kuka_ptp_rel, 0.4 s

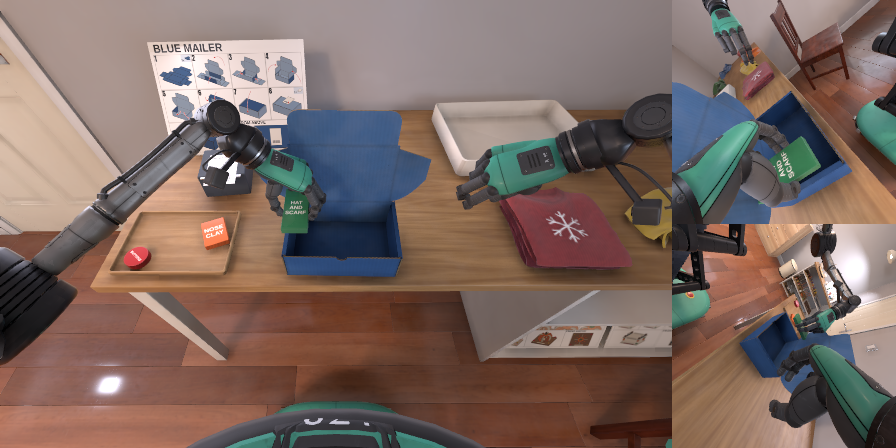R joints 23 64 -18 108 99 -70 -85, 456 -259 204, 40 6 -91, -14 99 0, 36, tips 15 21 124, 24 72 125, 6 72 125, -10 40 66, -21 39 60. L joints 48 31 -46 87 81 -80 -55, 484 80 135, 0 1 -100, 3 100 1, 47, tips 15 -15 124, 23 -77 125, 6 -77 125, -10 -42 56, -22 -42 51. Torso joints 315. Base. Head 0 49. Camera 102 0 585, 61 0 -79, 0 -100 0

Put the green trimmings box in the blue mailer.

R: PTP_REL {A1 0.03, A2 -0.01, A3 -0.03, A4 0.08, A5 -0.06, A6 0.01, A7 0.10}
R: GRIP(36.3)
L: PTP_REL {A1 3.68, A2 -13.92, A3 -5.59, A4 -9.27, A5 -6.94, A6 4.05, A7 4.63}
L: GRIP(32.3)
